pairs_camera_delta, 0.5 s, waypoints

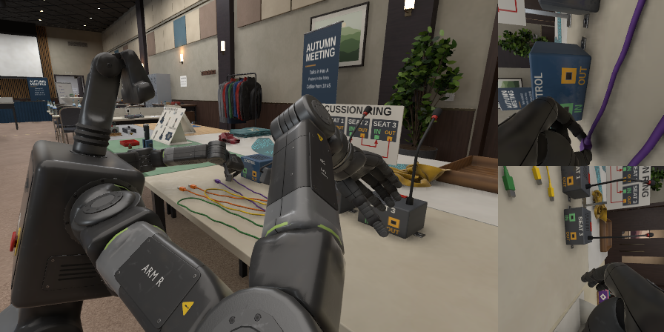R 228 85 487, 60 79 -10, 44 -22 87, 96, tips 15 -12 123, 21 106 124, 4 106 125, -13 107 122, -28 104 102. L -80 44 1242, -30 52 80, -87 19 -45, 2, tips 13 -34 124, 16 -58 125, 6 -44 70, -10 -40 62, -21 -40 56. Base. Camera 365, 0 -97 -24

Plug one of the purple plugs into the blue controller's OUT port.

R: position x=+0 y=+0 z=+0 thumb thumb_x=+0 thumb_y=+0 thumb_z=+0 | L: position x=+0 y=-28 z=-7 rotation rx=-0.7 ry=-0.3 rz=-0.1 grip=-2 thumb thumb_x=+3 thumb_y=-10 thumb_z=-3 index index_x=+1 index_y=+9 index_z=-3 middle middle_x=+0 middle_y=+0 middle_z=-6 ring ring_x=+0 ring_y=-1 ring_z=-4 little little_x=+0 little_y=-1 little_z=-3 | base forward=+0 left=-1 turn_left=+0.0
